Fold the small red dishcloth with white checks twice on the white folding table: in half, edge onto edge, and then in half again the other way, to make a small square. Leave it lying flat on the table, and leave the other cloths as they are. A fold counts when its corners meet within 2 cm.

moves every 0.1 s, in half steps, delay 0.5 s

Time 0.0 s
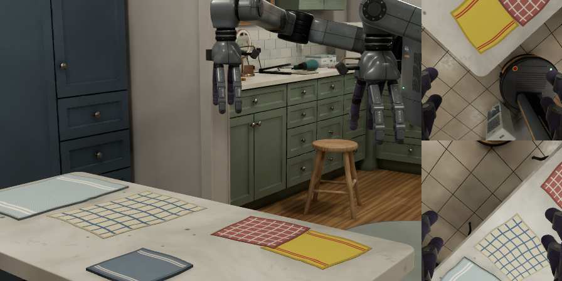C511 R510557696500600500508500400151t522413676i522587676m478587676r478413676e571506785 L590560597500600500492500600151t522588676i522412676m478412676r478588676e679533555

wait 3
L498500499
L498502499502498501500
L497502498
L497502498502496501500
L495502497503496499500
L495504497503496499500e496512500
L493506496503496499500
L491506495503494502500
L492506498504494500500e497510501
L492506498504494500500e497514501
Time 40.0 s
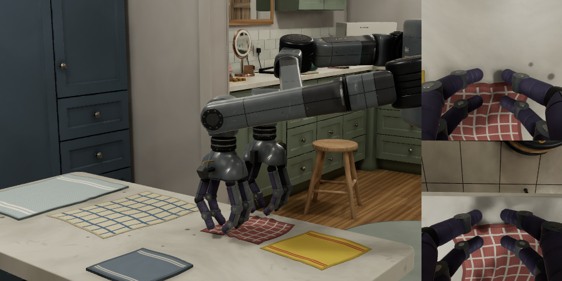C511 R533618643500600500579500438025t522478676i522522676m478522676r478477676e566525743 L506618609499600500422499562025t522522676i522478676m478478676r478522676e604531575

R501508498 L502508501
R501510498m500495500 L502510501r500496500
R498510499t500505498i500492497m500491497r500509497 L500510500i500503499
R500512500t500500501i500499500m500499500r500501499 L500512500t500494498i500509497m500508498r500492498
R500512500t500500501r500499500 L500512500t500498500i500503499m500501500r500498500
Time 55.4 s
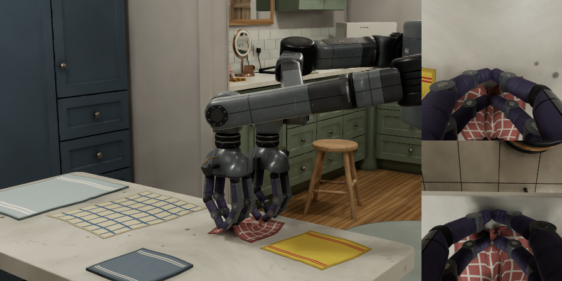C511 R534621642499600500579500438000t522493677i522509677m478511676r478489676e566527742 L508615608500600500422500562000t522506677i522492678m478490677r478509677e606530573

R502506501t500509496m500489495r500509495
R502500501
R502492501
R503482502m500490496
R504472500r500510496
R504468500e499480502
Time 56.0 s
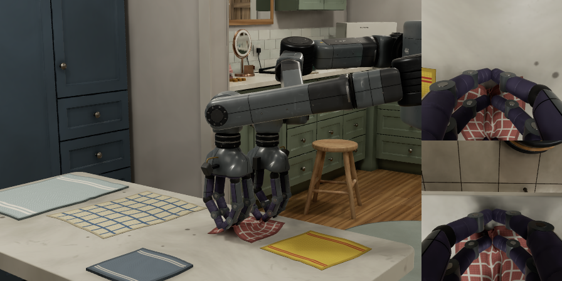C511 R534621642499600500578500438000t522494678i522508678m478510677r478491677e566527742 L508615608500600500422500562000t522506677i522492678m478490677r478509677e606530573

R503478499
hold
hold
hold
R502498501
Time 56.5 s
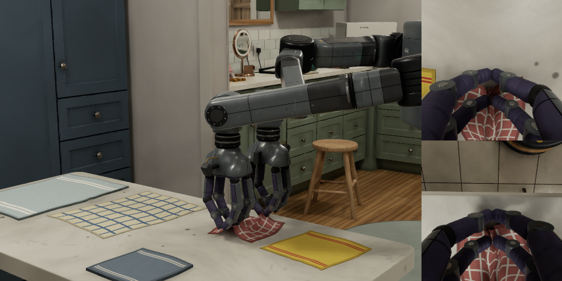C511 R535617642500600500579500438000t522494678i522508678m478510677r478491677e566526743 L508615608500600500422500562000t522506677i522492678m478490677r478509677e606530573

hold
hold
hold
hold
hold
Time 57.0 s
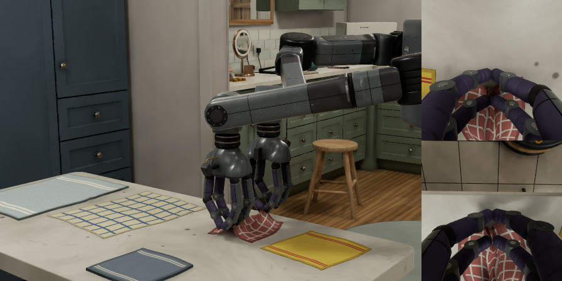C511 R535615642500600500579500438000t522494678i522508678m478510677r478491677e566524743 L508615608500600500422500562000t522506677i522492678m478490677r478509677e606529573

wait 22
R504490498 L504488498
R510478494 L508478493
R518468489 L515468486
R523464483 L523464481
R528464479 L526462478
R532464477 L530466476
R529466478e505476487 L528468475
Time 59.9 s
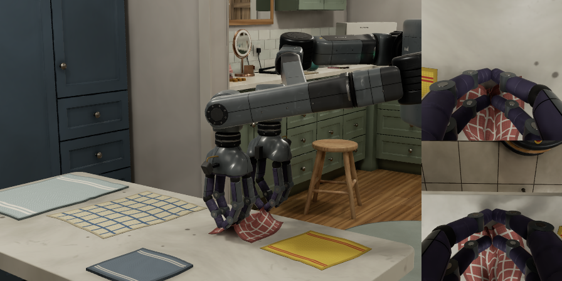C511 R536614641500600500579500438000t522494678i522508678m478510677r478491677e566524743 L508613607500600500422500562000t522506677i522492678m478490677r478509677e606529573

R525472480e505480487 L524470479
R520478486 L520478486
R515484490 L513484489
R508490493 L508490493
R505496496
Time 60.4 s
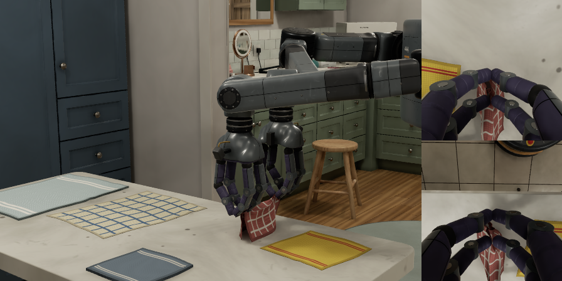C511 R543604636500600500579500438000t522494678i522508678m478510677r478491677e566520741 L515604601499600500422499562000t522506677i522492678m478490677r478509677e614526567

L501498498
L500500500
hold
hold
hold
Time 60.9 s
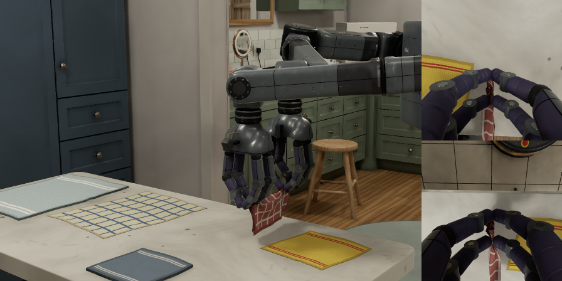C511 R547599633500600500579500438000t522494678i522508678m478510677r478491677e567517738 L519599598499600500422499562000t522506677i522492678m478490677r478509677e619525564

hold
hold
hold
hold
hold
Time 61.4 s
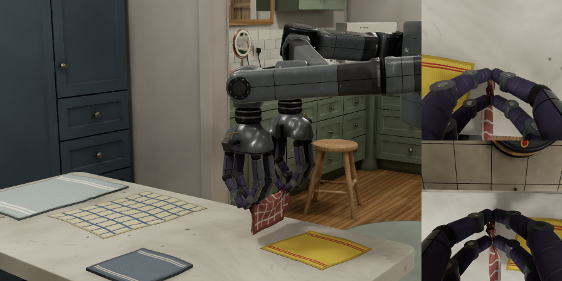C511 R547599633500600500579500438000t522494678i522508678m478510677r478491677e567517738 L519599598500600500422500562000t522506677i522492678m478490677r478509677e619525564

hold
hold
hold
hold
hold
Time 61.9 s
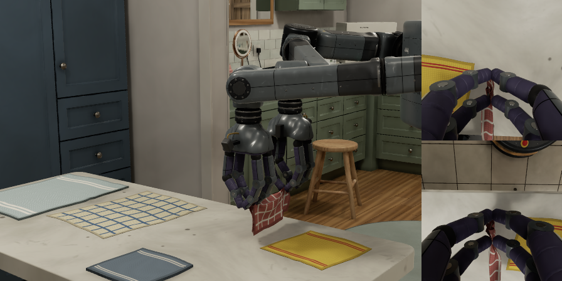C511 R547599633500600500579500438000t522494678i522508678m478510677r478491677e567517738 L519599598500600500422500562000t522506677i522492678m478490677r478509677e619525564

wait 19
R498504503498500499500 L493500508498500499500
R494512506498500496500 L485502514498500496500
R487520511496500495500 L478508518497500494500
R484524512494500494500 L478514518495500493500
R483528513493500492500 L482522515491500492500
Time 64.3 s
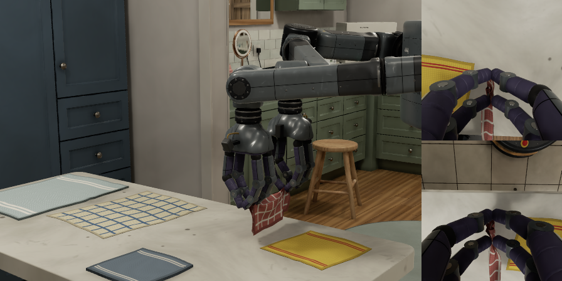C511 R547599633500600500579500438000t522494678i522508678m478510677r478491677e567517738 L519599598500600500422500562000t522506677i522492678m478490677r478509677e619525564

R482528515493500489500 L485528514489500491500
R477530519489500487500 L478534518491500488500
R471532522489500487500 L470536524489500487500
R469536526489500487500e497530529 L465540528489500487500
R469534526487500486500e498526527 L465540528489500487500
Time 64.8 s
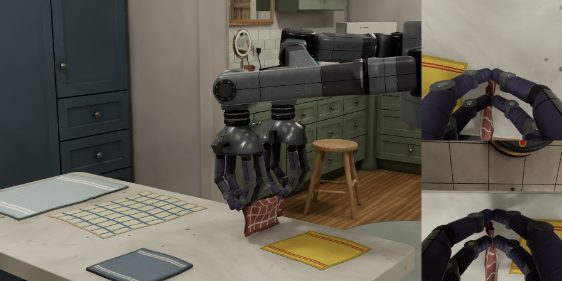C511 R544604635504600496578495438000t522494678i522508678m478510677r478491677e566520741 L515602601505600497422506562000t522506677i522492678m478489677r478509677e612525568

R471530522487500486500 L469538526486502488500
R474528522489500487500 L470534524486502488500
R477526519492500491500 L474532522488500489500
R481522517495500493500 L478528518490500490500
R491512508 L490514510492500493500
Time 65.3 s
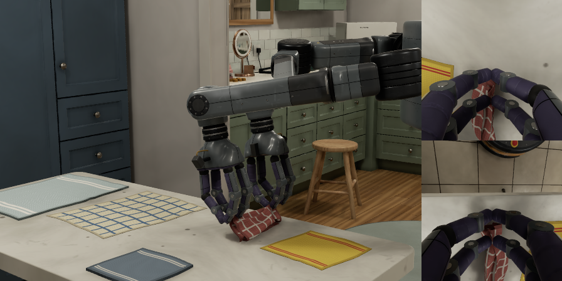C511 R538613640517598487577479440000t522494678i522508678m478510677r478491677e565528748 L508612607517598488423521561000t522506677i522492678m478489677r478509677e597528581

R499502502498502499500 L498502503
hold
hold
hold
hold
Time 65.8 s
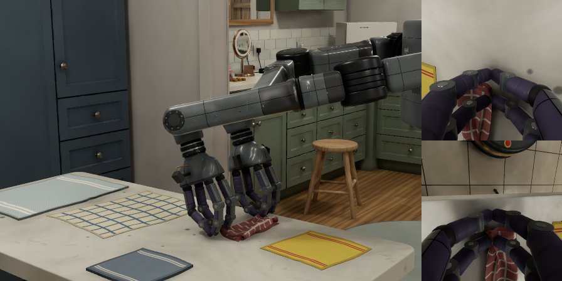C511 R532620645527594479574466442000t522494678i522508678m478510677r478491677e565536752 L501621613529593477427537558000t522506677i522492678m478489677r478509677e583534603

L500500500
hold
hold
hold
hold
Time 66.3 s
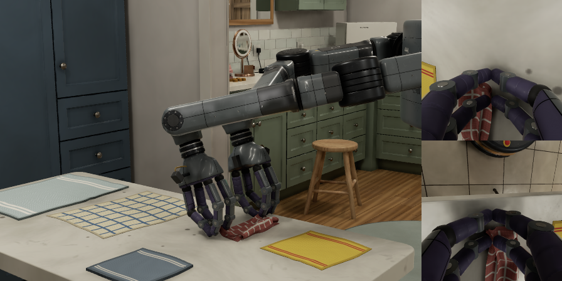C511 R532620645527594478573466441000t522494678i522508678m478510677r478491677e565536752 L501621613529593477427538558000t522506677i522492678m478489677r478509677e582534605

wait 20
R506488494505500507500 L504494498502500504500
R514478487511500513500 L507488495506500506500
R525468477513500517500 L513482489508500509500
R529464473513500517500 L518478485511500513500
R530460471513500517500 L519476483513500514500
R529460473513500517500e502456464 L521476484513500514500
R526466476514500515500e507458465 L520478486512500511500
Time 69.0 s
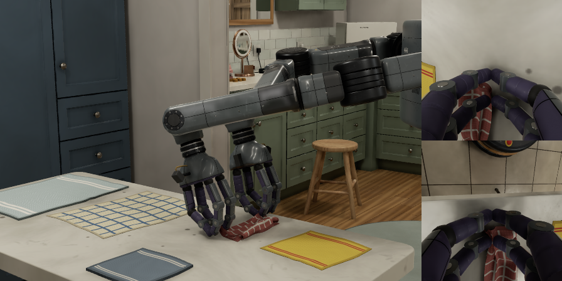C511 R532619644523595481575470441000t522494678i522508678m478510677r478491677e565535752 L501620612528593478427536558000t522506677i522492678m478489677r478509677e583534604

R521472480513498514500e507466467 L517480487508500509500
R517480487510498510500 L512486491506500506500
R509488492505500507500 L507490495504500505500
R504496498502500504500
hold
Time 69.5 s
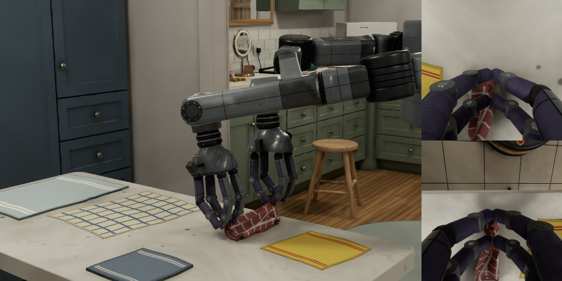C511 R539609637507600493578490438000t522494678i522508678m478510677r478491677e565525745 L506614609515598487423520561000t522506677i522492678m478489677r478509677e593529586

hold
hold
hold
hold
hold
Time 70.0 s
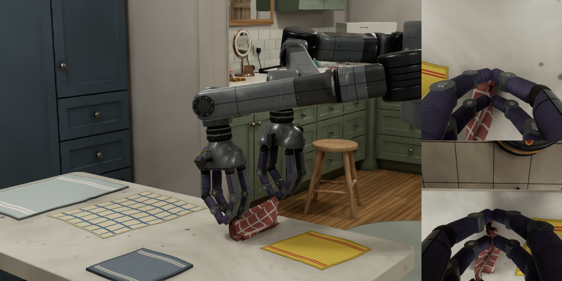C511 R542605635500600500579500438000t522494678i522508678m478510677r478491677e567519739 L508611607510599491423513562000t522506677i522492678m478489677r478509677e600528578

hold
hold
hold
hold
hold
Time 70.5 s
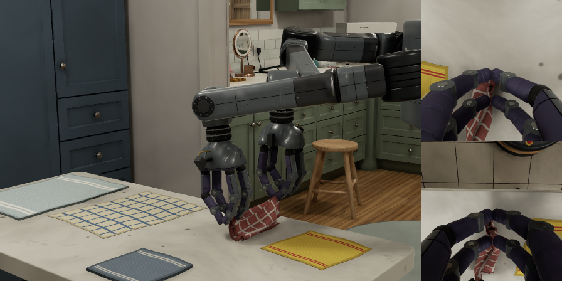C511 R542605635500600500579500438000t522494678i522508678m478510677r478491677e567519739 L508611607511599491423514562000t522506677i522492678m478489677r478509677e600528579

hold
hold
hold
hold
hold
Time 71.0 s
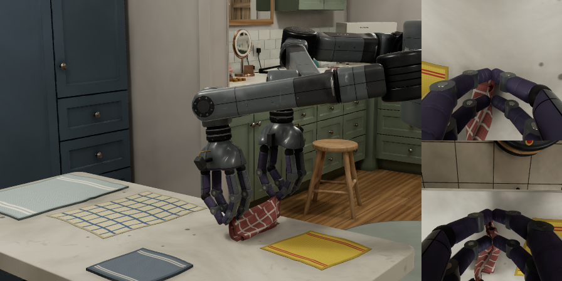C511 R542605635500600500579500438000t522494678i522508678m478510677r478491677e567519739 L508611607511599491423514562000t522506677i522492678m478489677r478509677e600528579

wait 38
R506496497
R508496493 L503500499
R508496493502500504500
R507496495503502506500 L502500497
R506498497502500504500
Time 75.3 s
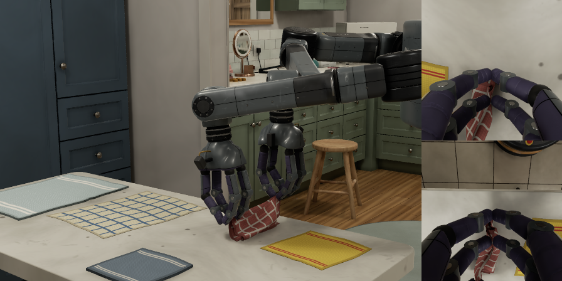C511 R542605635500600500579500438000t522494678i522508678m478510677r478491677e567519739 L508611607511599491423514562000t522506677i522492678m478489677r478509677e600528579

R503500499502500501500
hold
hold
L502498501
hold
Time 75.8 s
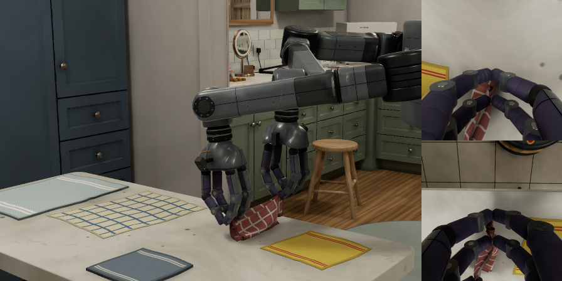C511 R544604633497600501578503438000t522494678i522508678m478510677r478491677e567518737 L508612606511599491423514562000t522506677i522492678m478489677r478509677e600528578

hold
hold
hold
hold
hold
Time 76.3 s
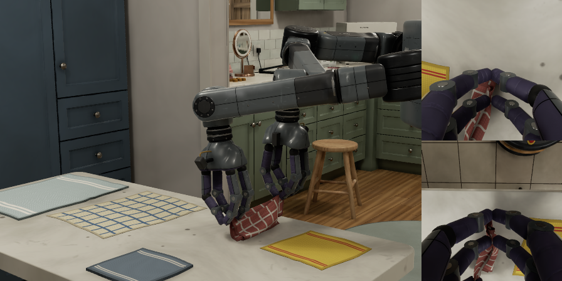C511 R544604633497600502578504438000t522494678i522508678m478510677r478491677e567518737 L508611607511599491423514562000t522506677i522492678m478489677r478509677e600528578

hold
hold
hold
hold
hold
